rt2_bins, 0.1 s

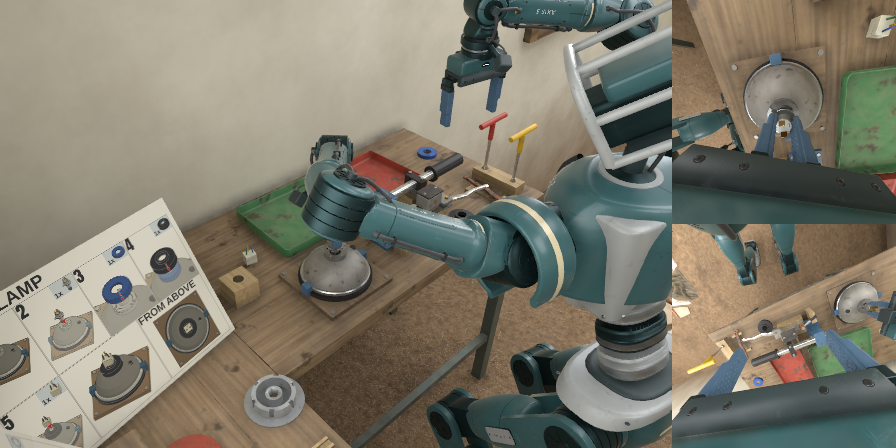R 346 63 358, 0 0 -100, 0 100 0, 110. L 402 344 119, 0 0 -100, 98 -19 0, 20. Base. Camera -405 832 874, 68 -41 -61, -52 -85 0

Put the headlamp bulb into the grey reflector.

0 128 128 128 128 128 128 0 128 128 124 128 128 128 255 128 128 128
